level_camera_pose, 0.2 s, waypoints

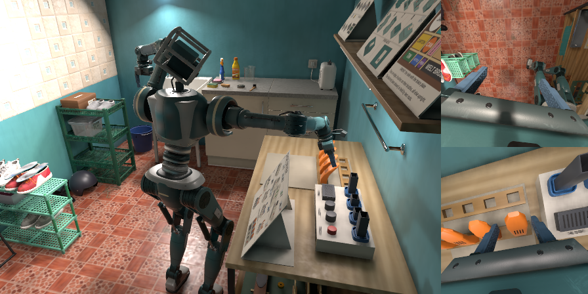R 534 718 1334, 36 93 -8, -24 1 -97, 68. L -466 458 1861, 0 100 0, 87 0 -49, 110. Base. Camera 870, -1 43 90, 100 3 0
R633679583536593492476501403068 L383614715500600500587500451110 B500500500

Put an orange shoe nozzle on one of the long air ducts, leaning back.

R633680583536593492476501403068
